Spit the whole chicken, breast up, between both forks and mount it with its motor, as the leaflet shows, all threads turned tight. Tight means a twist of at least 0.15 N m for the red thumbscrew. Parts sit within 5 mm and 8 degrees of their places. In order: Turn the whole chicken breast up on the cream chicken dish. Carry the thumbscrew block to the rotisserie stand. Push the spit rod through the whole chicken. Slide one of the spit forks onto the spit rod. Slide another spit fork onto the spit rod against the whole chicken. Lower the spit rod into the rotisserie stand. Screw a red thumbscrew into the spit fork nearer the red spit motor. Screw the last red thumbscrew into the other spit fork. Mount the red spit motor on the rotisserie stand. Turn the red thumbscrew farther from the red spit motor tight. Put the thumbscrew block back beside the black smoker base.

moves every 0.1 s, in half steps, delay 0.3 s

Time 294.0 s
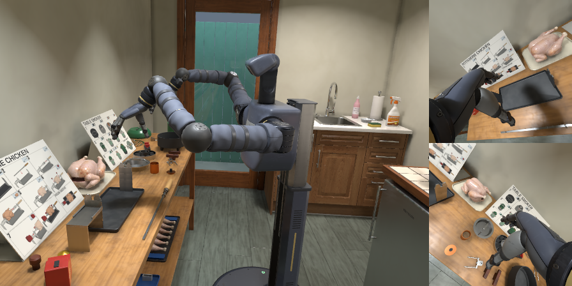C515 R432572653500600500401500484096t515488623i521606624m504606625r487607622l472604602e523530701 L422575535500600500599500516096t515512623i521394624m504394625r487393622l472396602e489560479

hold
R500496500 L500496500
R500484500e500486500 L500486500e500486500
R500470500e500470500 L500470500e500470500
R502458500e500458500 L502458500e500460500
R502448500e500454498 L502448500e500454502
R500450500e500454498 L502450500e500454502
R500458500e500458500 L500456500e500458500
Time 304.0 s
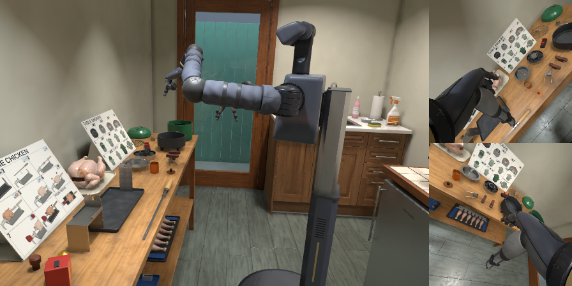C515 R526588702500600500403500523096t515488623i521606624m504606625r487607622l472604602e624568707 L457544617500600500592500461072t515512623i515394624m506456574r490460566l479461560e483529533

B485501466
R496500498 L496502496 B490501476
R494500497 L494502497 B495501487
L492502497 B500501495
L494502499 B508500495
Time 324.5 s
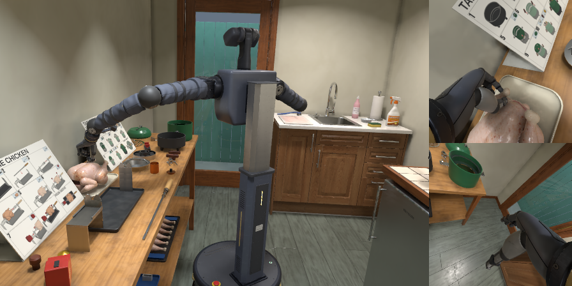C515 R556588794500600500435500576096t515488623i521606624m504606625r487607622l472604602e638568740 L351628604500600500575500434004t515467624i516439625m506456570r490460562l479460556e434542566

L503500514500508500500
L505500530502516500500m500500497r500499498l500499498
L511500549502526500500
L514500561500532500500i507534481m500499498r500499499l500499498
L518498562500536500500
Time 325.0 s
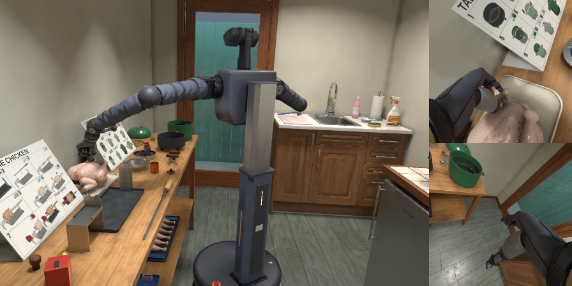C515 R556588794500600500435500576096t515488623i521606624m504606625r487607622l472604602e638568740 L352628604500600499573499432004t515467624i516439625m506456566r490459558l478459553e434542566

R500502504 L524498556502536500500
L527498545502536502500t508464481m500500499r499499499
L529498531502536502500
L532498519500536500500
R500500500 L532498515500536500500
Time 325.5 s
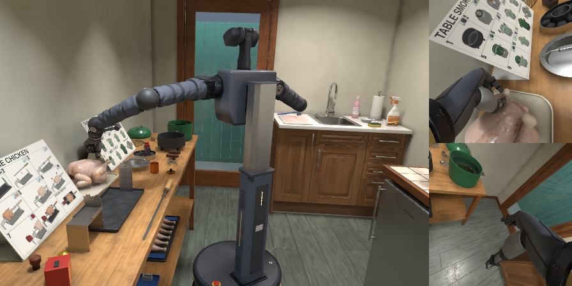C515 R556588794500600500435500576096t515488623i521606624m504606625r487607622l472604602e638568740 L356628617501600500551499414004t513467624i516439625m507455563r490458557l478458551e432544568

L531498507502536500500
L530498499502536498500
L529500491500536498500
L527502485500534500500
L520502480500530500500
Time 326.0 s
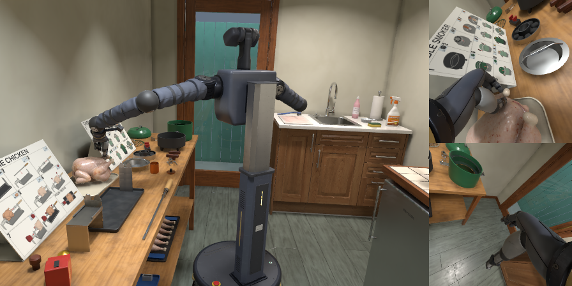C515 R556588793500600500435500576096t515488623i521606624m504606625r487607622l472604602e638568740 L364627621499600500520500402005t514467624i516439625m507455563r490457556l478458551e432547569

L512500477500526498500
L506500479500520498500
L502500484500514500500
L499500488500508500500
hold
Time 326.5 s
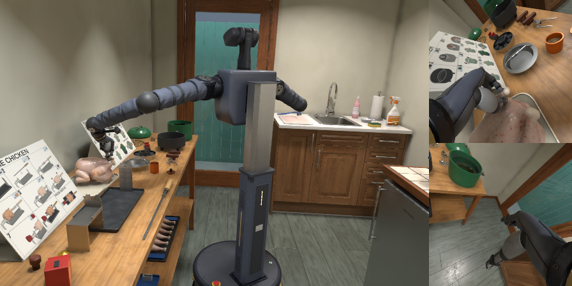C515 R556588794500600500435500576096t515488623i521606624m504606625r487607622l472604602e638568740 L370627618500600500489500401004t517466623i516439625m507455563r490457556l478458551e431548570

L498500496
hold
hold
L502500496500504500500t502465482r500499500
L503500494500508500500
L505500493500508500500
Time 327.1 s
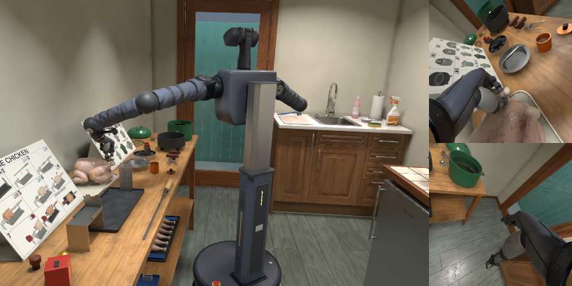C515 R556588794500600500435500576096t515488623i521606624m504606625r487607622l472604602e638568740 L370628615500600500482500402004t517466623i516439625m507455563r490457556l478458551e430548570

L506500495500506500500
hold
L502500498500502500500
hold
hold
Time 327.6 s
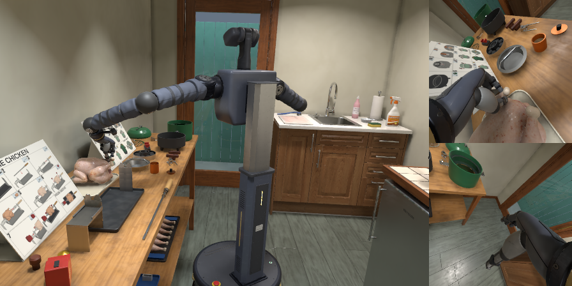C515 R556588794500600500435500576096t515488623i521606624m504606625r487607622l472604602e638568740 L371628614500600500477500403004t517466623i516439625m507455563r490457556l478458551e430548570

Lt501473489i505528487
Lt500490497i501510497
Lt500501500i500499500
L500500502t500502500i500498500
Lt500503500i500497500
Lt500503500i500497500
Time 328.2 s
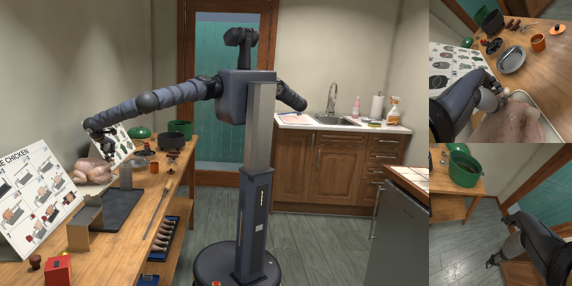C515 R556588794500600500435500576096t515488623i521606624m504606625r487607622l472604602e638568740 L371627614500600500477500403005t517467624i516439625m507455563r490457556l478458551e430548570

L500500500t499506500i500495500m500501505r500502503l500502504
Lt498506500i499497500m500501506r500501503l500501503
Lt498504500m500500506r500502506l501502506
L500500500t498503501m500500503r500501504l501501503
L500500502m500500502r500500502
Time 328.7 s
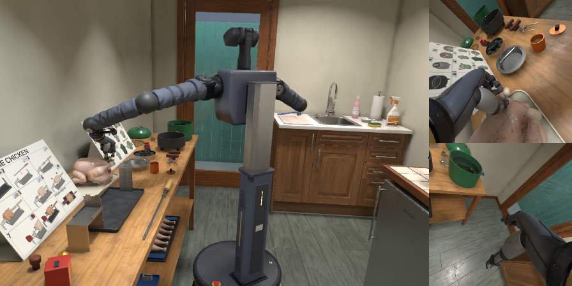C515 R556588794500600500435500576096t515488623i521606624m504606625r487607622l472604602e638568740 L371628614500600500477500403012t517472624i516433625m507455564r490457557l478459551e430548570

L500498502m500500502r500500502l500500502
L500494502m500500502r500500502l501501502
L500488504m500500502l500500502
L502480502m500500502r500500502l500500502
L502468500t500499500m499500502
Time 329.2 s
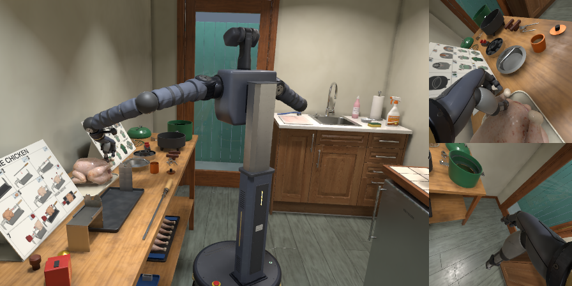C515 R556588794500600500435500576096t515488623i521606624m504606625r487607622l472604602e638568740 L371627615500600500477500403016t515476624i515432625m507456570r490459562l478461557e430548570

L500458500m499500502
L500450500m500500502r500501501
L500448500
L500466502
hold
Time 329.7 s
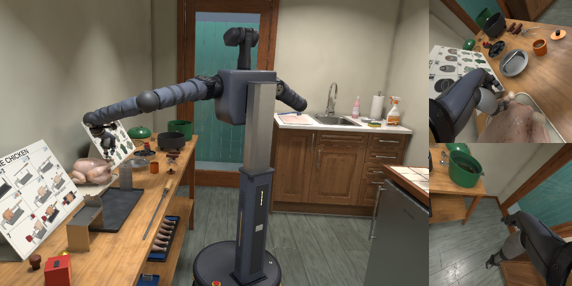C515 R556588794500600500435500576096t515488623i521606624m504606625r487607622l472604602e638568740 L371620615500600500477500403016t515476625i515432625m506457573r490459565l478461560e432547568

L500500500
hold
L504498500t500504500i500496500
L528482499t500512500i500487500e524508481
L554464500t500512500
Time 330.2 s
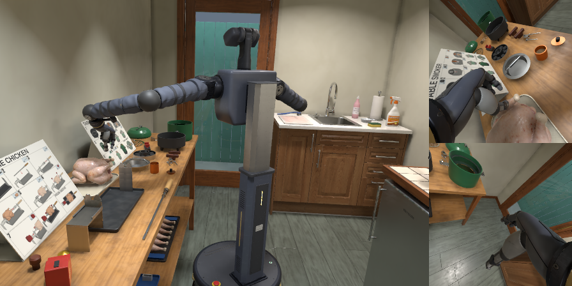C515 R556588794500600500435500576096t515488623i521606624m504606625r487607622l472604602e638568740 L371613615500600500477500403016t515475625i515431625m507457574r490460566l478461560e433545567

L573454509500494500500
L579454522498486500500
L560468554498468498500
L535486585500454496500
L516498601500446496500
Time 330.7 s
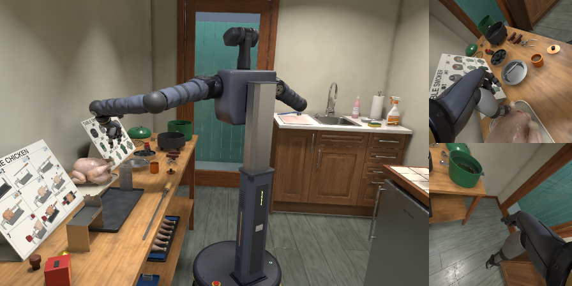C515 R556588794500600500435500576096t515488623i521606624m504606625r487607622l472604602e638568740 L381607616500600500478500402034t515487625i515419625m507457574r490460566l478461560e443546560

L509502604498444498500e479476508
L510504597498448498500
L512502593500450498500
Re500500500 L511502589500450498500e449486533
L511504587500452498500e446506540
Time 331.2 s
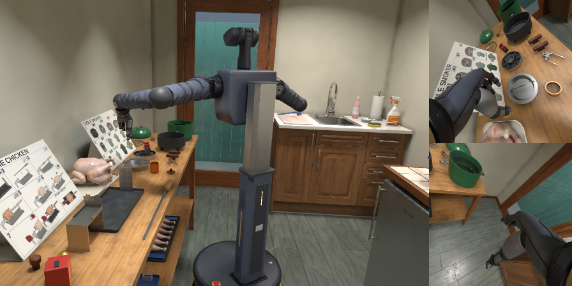C515 R556588794500600500435500576096t515488623i521606624m504606625r487607622l472604602e638568740 L392603637502600498520497402035t515488625i515419625m507457574r490460566l478461560e446540558

L507504590500452498500e435512553
L508502594500448498500
L508502598498446500500
L508502600498444500500
L509500604500442500500
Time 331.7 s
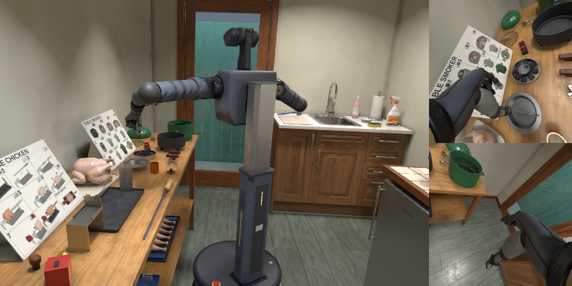C515 R556588794500600500435500576096t515488623i521606624m504606625r487607622l472604602e638568740 L395604662505600498561495421035t515488625i515419625m507457574r490460566l478461560e431538568

L511502603500442498500
L511504603498442498500
L511504603498442498500
L513504603498444498500e476494659
L513502603498446498500e492496656
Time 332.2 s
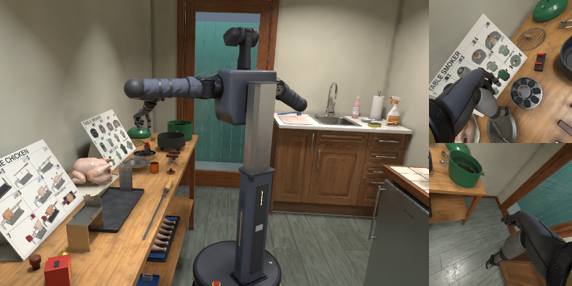C515 R556588794500600500435500576096t515488623i521606624m504606625r487607622l472604602e638568740 L399604689507600500592494462035t515488625i515419625m507457574r490460566l478461560e409537601

L508508602498448498500e509502646
L496524595500454498500e519512627
L481540584500466500500
L465558568500482500500
L455570553500492500500
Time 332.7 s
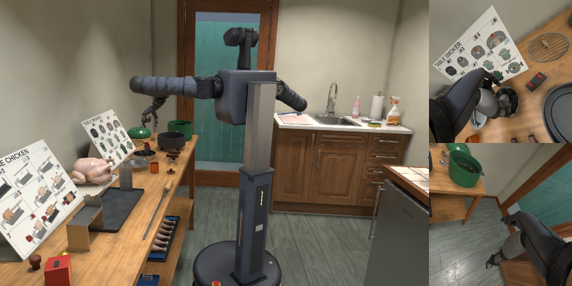C515 R556588794500600500435500576096t515488623i521606624m504606625r487607622l472604602e638568740 L402606718509600501599491513035t515488625i515419625m507457574r490460566l478461560e405536644

L457580535
L470580521
L485572510502502502500
L494556503e511524513
L498530498
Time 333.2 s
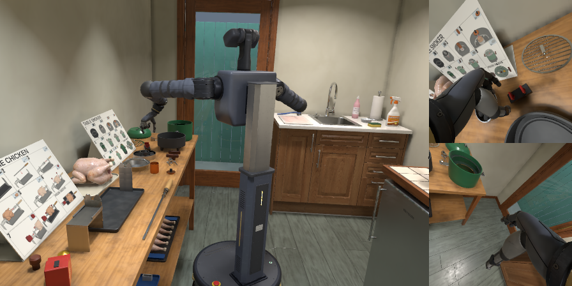C515 R556588794500600500435500576096t515488623i521606624m504606625r487607622l472604602e638569740 L394622735509600502595491531035t515488625i515419625m507457574r490460566l478461560e413546666

hold
hold
hold
hold
L498520500
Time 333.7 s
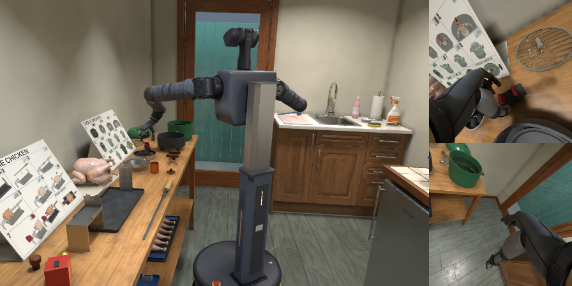C515 R556588794500600500435500576096t515488623i521606624m504606625r487607622l472604602e638568740 L392634737509600502595491530035t515488625i515419625m507457574r490460566l478461560e416552669

L496538500
L496546500
L496544500
L500540498
L500530500
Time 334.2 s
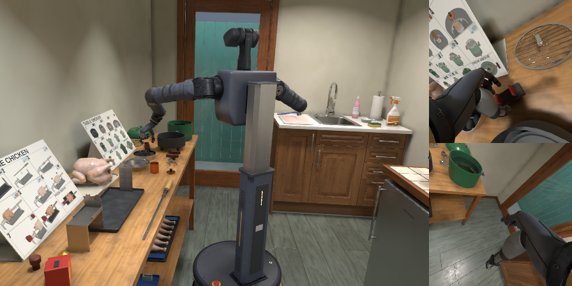C515 R556588794500600500435500576096t515488623i521606624m504606625r487607622l472604602e638568740 L391639737508600502595491530035t515488625i515419625m507457574r490460566l478461560e417554670

L500516500
L500506500
hold
hold
hold
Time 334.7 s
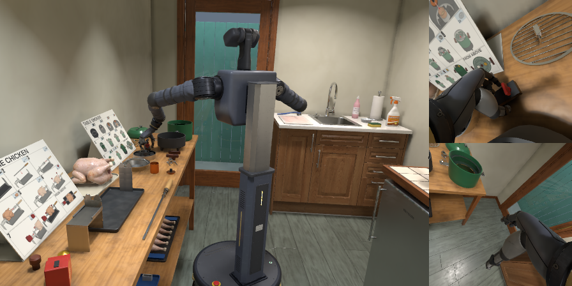C515 R556588794500600500435500576096t515488623i521606624m504606625r487607622l472604602e638568740 L391647737508600502595491530035t515488625i515419625m507457574r490460566l478461560e420560672

Lt500494500i500505500
hold
Li500505500
Lt500496500i500505500
Lt500496500i500505500
Lt500496500i500505500
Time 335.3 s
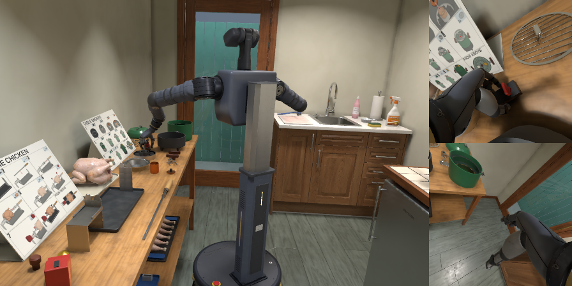C515 R556588794500600500435500576096t515488623i521606624m504606625r487607622l472604602e638568740 L391647737508600502595491530028t515483625i515423625m507457574r490460566l478461560e420560672

Lt500496500i500505500
Lt500495500i500505500
Lt500499500i500501500
Lt501485496i502514496m500500499r500500499l501500499
Lt503470490i505529490m500500497r500500497l501500497
Lt504460483i506538483
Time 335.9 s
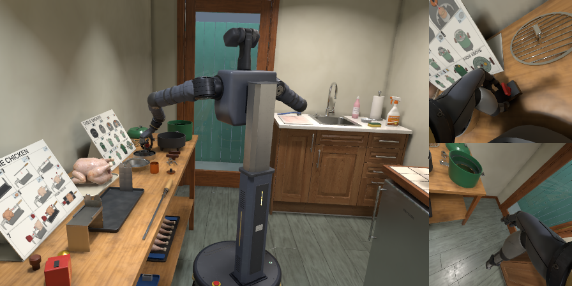C515 R556588794500600500435500576096t515488623i521606624m504606625r487607622l472604602e638568740 L391647737508600502595491530020t515478625i515429626m507457574r490460566l478461560e420560672

Lm500500497r500500497l501500497
Lt504460483i505537483m500500497r500500497l501499497
Lm500500497
Lm500500497r500500497l500500498
Li507537483m500500497l500500498
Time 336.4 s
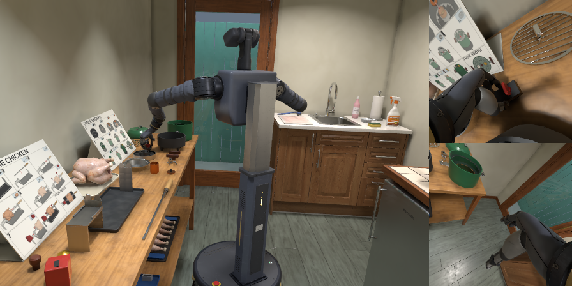C515 R556588794500600500435500576096t515488623i521606624m504606625r487607622l472604602e638568740 L391647737508600502595491530017t515476624i517432625m507456571r490460563l479461557e420560672

L498500498
L500498498m500500497r500499498l500499498
L500494500
L498490500
L498486500m500499498r500499499l500499499
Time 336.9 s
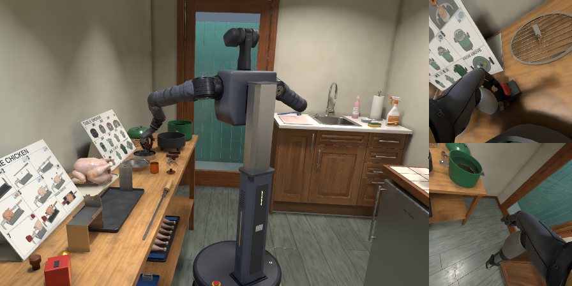C515 R556588794500600500435500576096t515488623i521606624m504606625r487607622l472604602e638568740 L391647737508600502595491530017t515476624i515431625m507456566r490460559l479460553e420560672

L500482500
L500484500
L500490500r499499499
L500492500
hold
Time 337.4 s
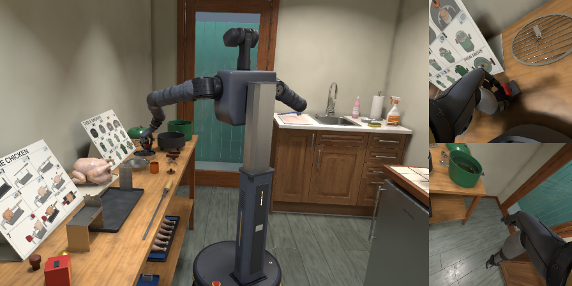C515 R556588794500600500435500576096t515488623i521606624m504606625r487607622l472604602e638568740 L391646737509600502595491530017t515475624i515431625m507456563r490458557l478459551e419559671

hold
hold
hold
L502494500
hold
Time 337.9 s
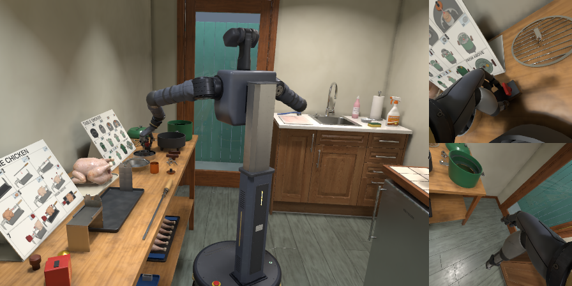C515 R556588794500600500435500576096t515488623i521606624m504606625r487607622l472604602e638568740 L391645737508600502595491530017t515475624i515431625m507455563r490458556l478458551e419558671

L502496498
L502496498
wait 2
L500468500e492476497
L500438500
L500414500
L504404496
